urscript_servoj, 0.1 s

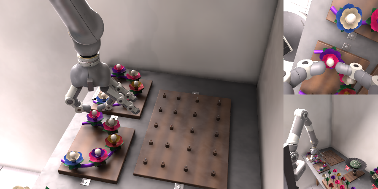R joints 20 24 7 132 -14 28 11, 437 -89 882, 0 0 -100, 90 -43 0, 17, tips 0 -21 158, 30 123 159, 0 19 160, -30 124 158. Torso joints 775. Base. Camera 125 -850 1565, 43 67 -61, 84 -54 0
servoj([0.3491, 0.4102, 0.1259, 2.3093, -0.2394, 0.4965, 0.1899])
rq_move(226)
set_thumb([0.000, -0.021, 0.158])
set_index([0.030, 0.123, 0.159])
set_middle([0.000, 0.019, 0.160])
set_ring([-0.030, 0.124, 0.158])
set_torso([0.775])
set_base([0.000, 0.000, 0.0000])

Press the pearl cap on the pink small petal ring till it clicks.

servoj([0.3484, 0.4133, 0.1252, 2.3089, -0.2394, 0.4937, 0.1911])
rq_move(242)
set_thumb([0.000, -0.017, 0.158])
set_index([0.030, 0.124, 0.157])
set_middle([0.000, 0.015, 0.160])
set_ring([-0.030, 0.125, 0.157])
set_base([0.000, 0.000, -0.0001])
